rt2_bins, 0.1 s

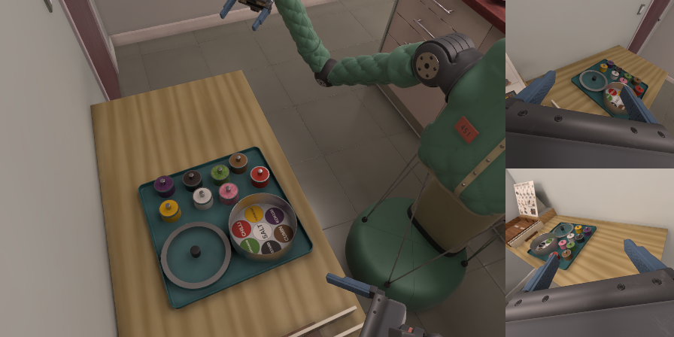R 525 -667 313, 83 46 -32, 49 -87 0, 110. L 791 174 340, 52 -79 -33, -84 -54 -3, 110. Camera 950 249 950, -26 -51 -82, -89 46 -1

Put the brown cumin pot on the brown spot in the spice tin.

0 128 129 128 128 128 128 23 128 128 128 128 128 128 0
